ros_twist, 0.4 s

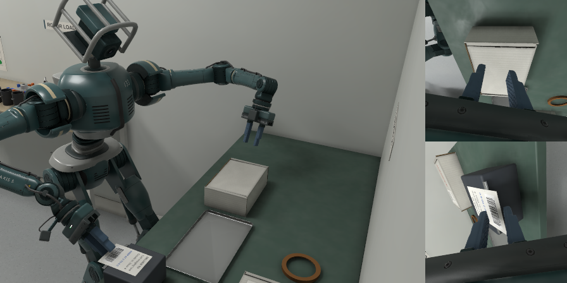R 524 -353 885, 79 21 -57, -56 -13 -82, 24. L 515 303 963, 0 -37 -93, 100 1 0, 34. Base. Camera 1232 -808 1592, -57 70 -44, 77 64 3

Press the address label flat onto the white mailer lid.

right_twist: {linear: {x: 0.018, y: 0.005, z: 0.010}, angular: {x: -0.01, y: 0.00, z: -0.02}}
right_gripper: {position: 0.009}
left_twist: {linear: {x: 0.000, y: 0.000, z: 0.000}, angular: {x: 0.00, y: 0.00, z: 0.00}}
left_gripper: {position: 0.034}
cmd_vel: {linear: {x: 0.000, y: 0.000}, angular: {z: 0.000}}
